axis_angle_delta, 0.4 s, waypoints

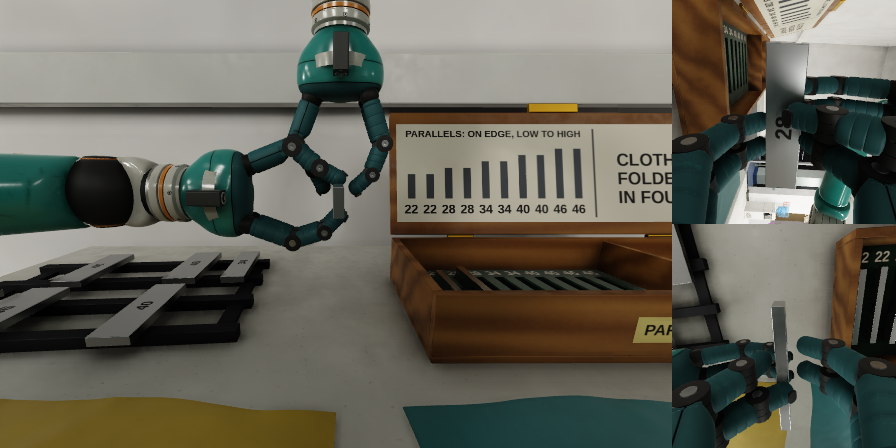R 515 -4 164, -1 0 -100, 0 -100 0, 20, tips 0 -19 145, 12 19 146, -12 18 146. L 491 3 151, 2 -100 -2, 0 -2 100, 21, tips 0 19 144, 12 -20 146, -12 -19 146. Base. Head 0 12. Camera 198 0 183, 98 0 -21, 0 -100 0

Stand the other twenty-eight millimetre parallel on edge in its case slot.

right position: -0.1 0.0 -0.2; gripper: 2.2; thumb: 0.0 -0.2 0.1; index: 0.0 0.1 0.1; middle: 0.0 0.1 0.1
left position: 0.0 0.0 0.1; rotation: -0.31 -0.95 -0.06 0.1; gripper: 0.6; thumb: 0.0 -2.9 -1.6; index: 0.0 2.4 -1.0; middle: 0.0 2.5 -1.1
base: 0.0 0.0 0.0
head: 0.2 0.1
